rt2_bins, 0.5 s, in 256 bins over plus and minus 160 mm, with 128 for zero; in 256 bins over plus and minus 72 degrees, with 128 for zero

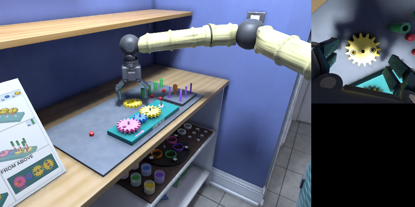R 892 -183 51, -1 0 -100, -70 -72 1, 106. Base. Camera 215 474 491, 57 -69 -45, -77 -64 0

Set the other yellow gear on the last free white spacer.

0 130 127 122 128 128 130 14 128 128 128
